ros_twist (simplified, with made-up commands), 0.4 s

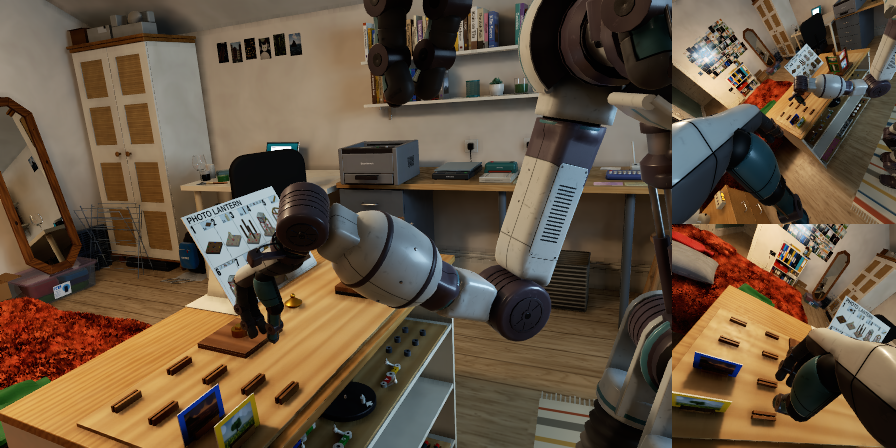R 590 -61 159, 0 -2 -100, 80 -60 2, 22, tips 21 37 153, 34 79 155, 10 80 155. L 247 454 572, 0 1 -100, -71 70 0, 119, tips 22 14 152, 30 -130 154, 6 -130 154. Base. Camera 294 758 568, 17 -95 -25, -98 -16 -8

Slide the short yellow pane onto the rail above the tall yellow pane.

right_twist: {linear: {x: 0.052, y: 0.204, z: -0.058}, angular: {x: 0.03, y: 0.02, z: 0.54}}
right_gripper: {position: 0.022}
right_thumb: {thumb_x: 0.000, thumb_y: 0.000, thumb_z: 0.000}
right_index: {index_x: 0.000, index_y: 0.000, index_z: 0.000}
right_middle: {middle_x: 0.000, middle_y: 0.000, middle_z: 0.000}
left_twist: {linear: {x: 0.000, y: 0.000, z: 0.000}, angular: {x: 0.00, y: 0.00, z: 0.00}}
left_gripper: {position: 0.119}
left_thumb: {thumb_x: 0.000, thumb_y: 0.000, thumb_z: 0.000}
left_index: {index_x: 0.000, index_y: 0.000, index_z: 0.000}
left_middle: {middle_x: 0.000, middle_y: 0.000, middle_z: 0.000}
cmd_vel: {linear: {x: 0.000, y: 0.000}, angular: {z: 0.000}}
